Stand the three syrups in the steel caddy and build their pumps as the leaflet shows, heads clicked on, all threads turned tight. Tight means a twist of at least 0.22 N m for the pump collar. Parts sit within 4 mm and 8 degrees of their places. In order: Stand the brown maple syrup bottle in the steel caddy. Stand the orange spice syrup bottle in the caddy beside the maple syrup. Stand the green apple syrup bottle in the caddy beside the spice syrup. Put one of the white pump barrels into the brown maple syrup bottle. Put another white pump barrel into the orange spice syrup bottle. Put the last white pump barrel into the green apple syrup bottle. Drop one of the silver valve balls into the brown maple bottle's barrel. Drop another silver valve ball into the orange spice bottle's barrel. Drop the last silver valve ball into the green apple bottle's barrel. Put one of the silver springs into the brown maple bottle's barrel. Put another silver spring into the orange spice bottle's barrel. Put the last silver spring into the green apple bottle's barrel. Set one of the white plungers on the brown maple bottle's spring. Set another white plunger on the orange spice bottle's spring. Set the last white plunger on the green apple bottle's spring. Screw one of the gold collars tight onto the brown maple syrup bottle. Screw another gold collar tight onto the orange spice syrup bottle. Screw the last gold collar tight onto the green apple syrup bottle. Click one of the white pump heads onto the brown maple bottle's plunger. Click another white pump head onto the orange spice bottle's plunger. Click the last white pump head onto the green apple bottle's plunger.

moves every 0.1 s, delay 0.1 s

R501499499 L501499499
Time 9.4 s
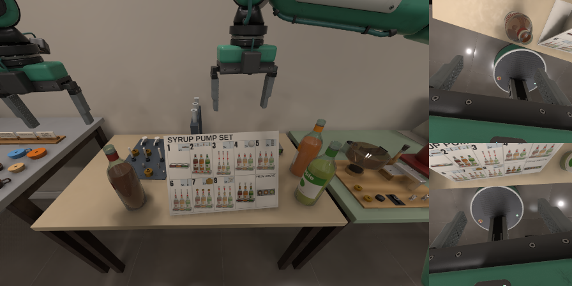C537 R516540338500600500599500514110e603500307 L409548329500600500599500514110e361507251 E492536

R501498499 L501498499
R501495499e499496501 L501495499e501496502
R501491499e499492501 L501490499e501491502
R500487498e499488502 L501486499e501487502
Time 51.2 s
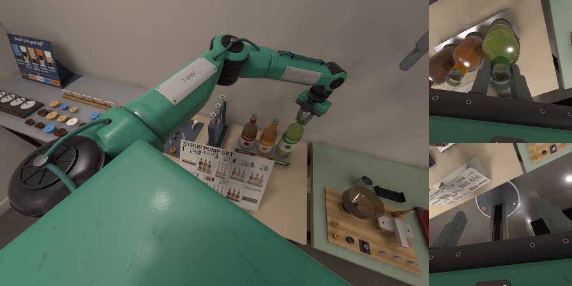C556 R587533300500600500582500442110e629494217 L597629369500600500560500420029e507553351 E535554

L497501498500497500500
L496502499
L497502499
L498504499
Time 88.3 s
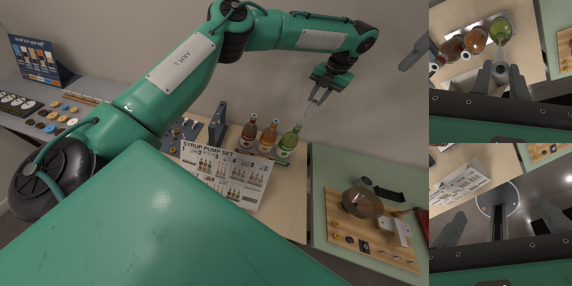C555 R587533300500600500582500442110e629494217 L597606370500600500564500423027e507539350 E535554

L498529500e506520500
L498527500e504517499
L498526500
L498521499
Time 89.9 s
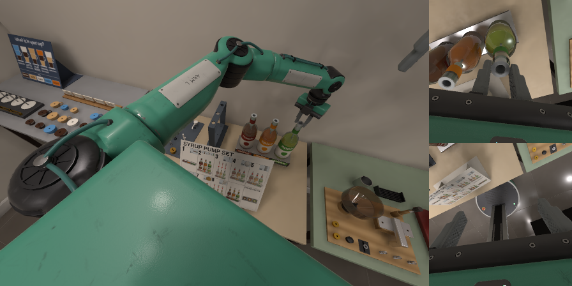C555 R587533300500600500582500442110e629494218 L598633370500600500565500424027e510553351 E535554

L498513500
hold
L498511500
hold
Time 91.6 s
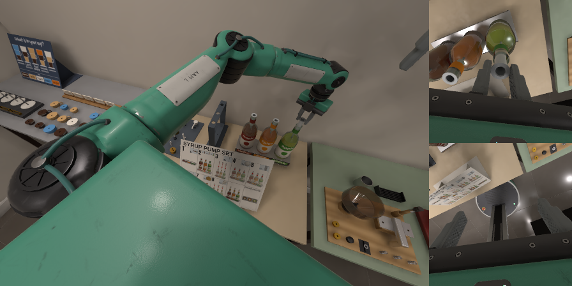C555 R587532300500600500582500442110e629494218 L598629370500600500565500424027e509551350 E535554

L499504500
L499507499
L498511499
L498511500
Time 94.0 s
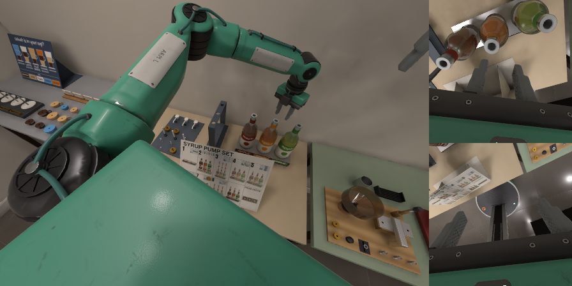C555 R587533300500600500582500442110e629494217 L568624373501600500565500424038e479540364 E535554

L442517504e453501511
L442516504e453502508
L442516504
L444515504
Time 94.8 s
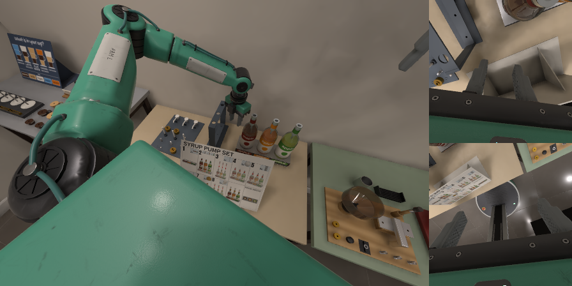C555 R587533300500600500582500442110e630494217 L518639377501600500565499424038e435542367 E535554

L443516504e450521490
L442516504
L444516504e452517483
L444516504e453518480
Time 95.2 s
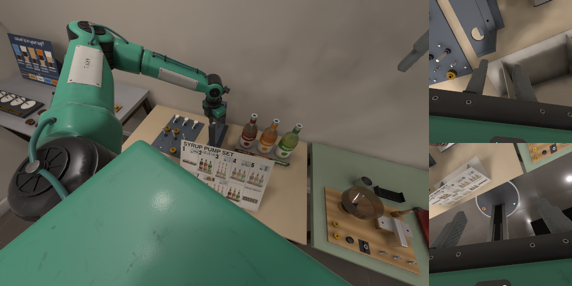C555 R588533300500600500582500442110e630494218 L493647379501600500565499424038e411551360 E535554

L444516504
L444516503
L445516503
L444516503
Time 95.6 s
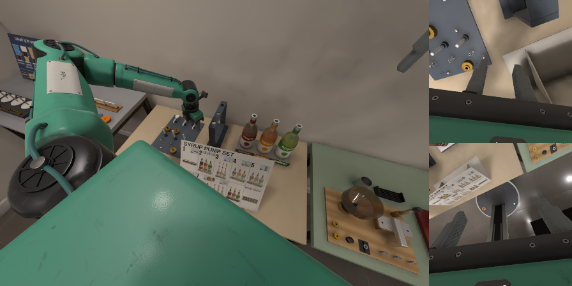C555 R588533300501600500582500442110e630494218 L468654381501600499565499424038e392556349 E535554

L443516504
L444516504501500500500
L444516504
L444516504
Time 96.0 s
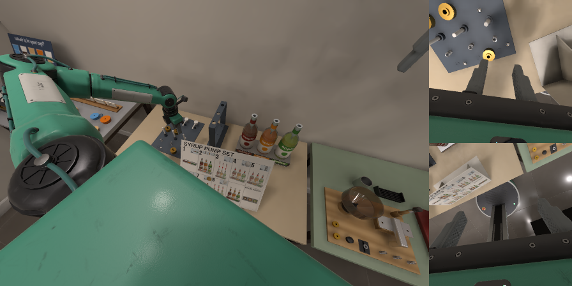C555 R588533300501600500582500442110e630494218 L443662383501600500565499424038e378558337 E535554

L445517504
L449523504
L455532503
L465539502
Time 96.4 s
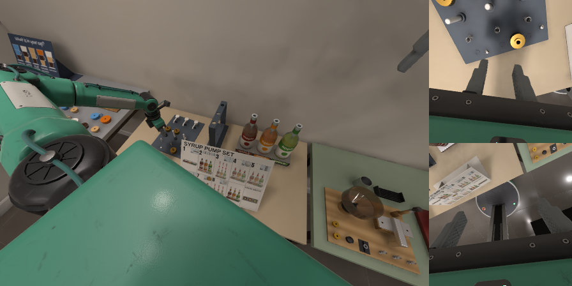C555 R588533300501600500582500442110e630494218 L421673385501600499565499424038e373559331 E535554

L478541501
L490534500e515511515
L496523499
L499511498
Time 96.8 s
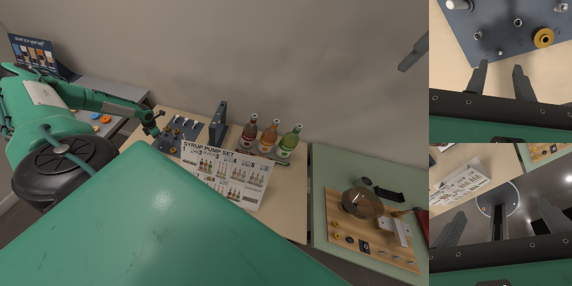C555 R588533300500600500582499442110e630494217 L414688385500600499565499424038e378562336 E535554

L500503499
hold
hold
hold
hold
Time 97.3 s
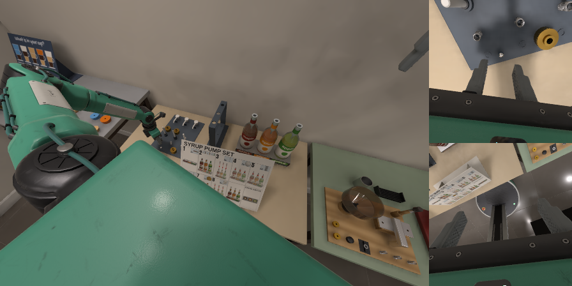C555 R588533300501600500582500442110e630494218 L414689385500600500565500424038e379563337 E535554

L501498498
L502498498
L503498498
hold
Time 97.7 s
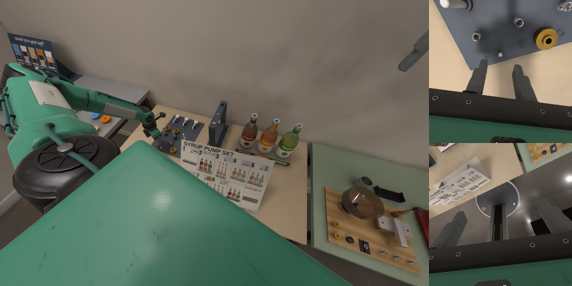C555 R588533300501600500582500442110e630494218 L414689385500600500565500424038e379563337 E535554

hold
hold
L498505497500500500490
L497512496
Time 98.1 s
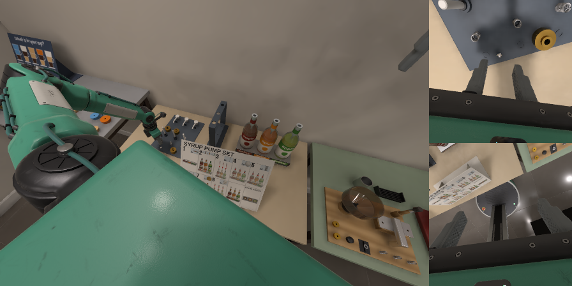C555 R588533300501600500582500442110e630494218 L414690385500600500565500424031e379563338 E535554

L498523496
L500530498
L500528499
L501521499
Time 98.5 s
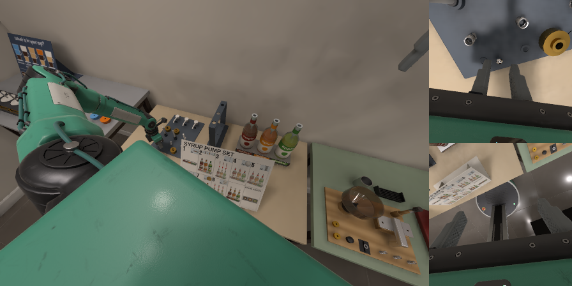C555 R588533300501600500582500442110e630494218 L414702384500600499564499424028e386569343 E535554

L500514498
L500510498
hold
L500504499500500500500
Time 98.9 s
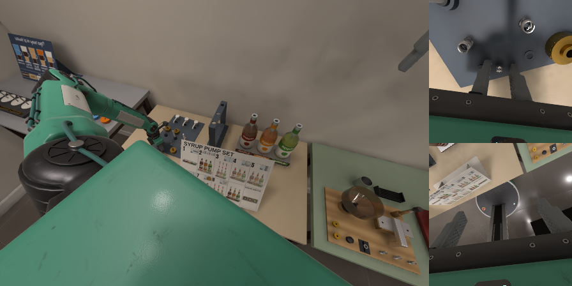C555 R588533300500600500582500442110e630494218 L413706385500600500565500424029e388571345 E535554

hold
hold
L501501499
L501498499
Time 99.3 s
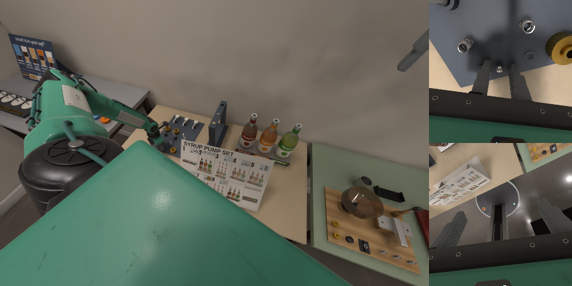C555 R588533300500600500582500442110e630494219 L413706385499600500565501424028e388571345 E535554

hold
L501498499
hold
hold
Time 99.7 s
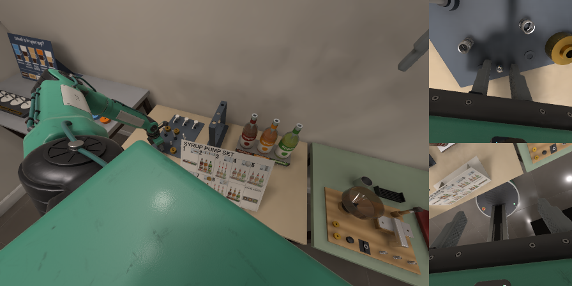C555 R588533300501600500582499442110e630494218 L414705384500600500565500424028e388571344 E535554

L500498499500500500472
hold
hold
hold
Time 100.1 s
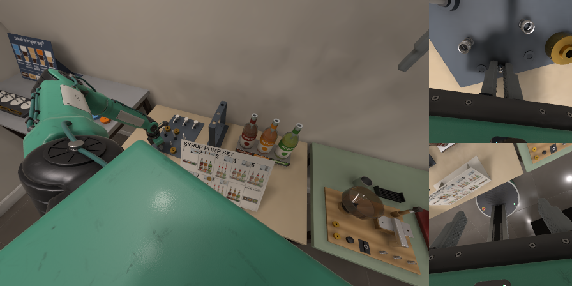C555 R588533300501600500582499442110e630494218 L414705384500600500565500424010e388571344 E535554

L500498498
L500492498
L501484499
L502471499
L504459499
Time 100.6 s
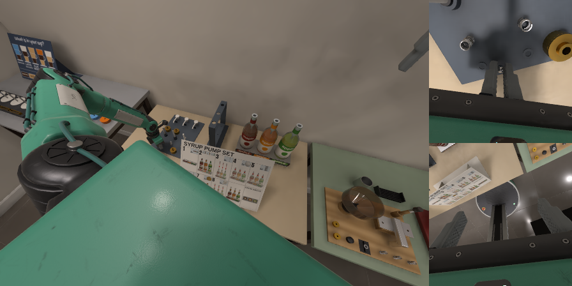C555 R588533300501600500582499442110e630494218 L414701384500600500565500424010e384567341 E535554

L511449499
L520446499
L529450499
L538456500
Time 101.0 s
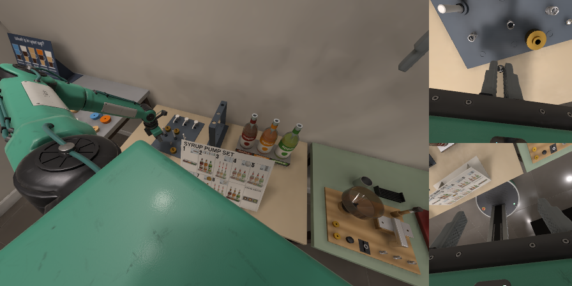C555 R588533300501600500582499442110e630494218 L420679384500600500565500424010e375560333 E535554

L547463501
L552469500
L555474499
L557477500
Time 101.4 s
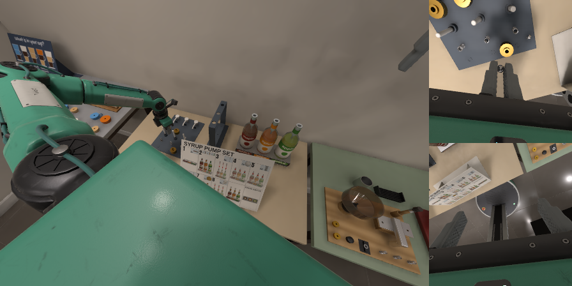C555 R588533300501600500582499442110e630494218 L441665385500600500565500424010e379561338 E535554

L557479500
L557479499e532502528
L555479499500499500500e533498527
L555479500
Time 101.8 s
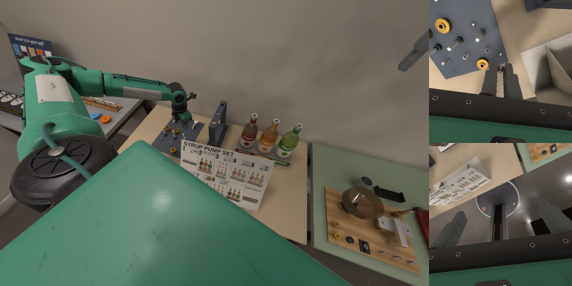C555 R588533300501600500582499442110e630494218 L466656385500600500565500424010e392561349 E535554

L555479500
L557478500
L557478500
L556479499e545495521
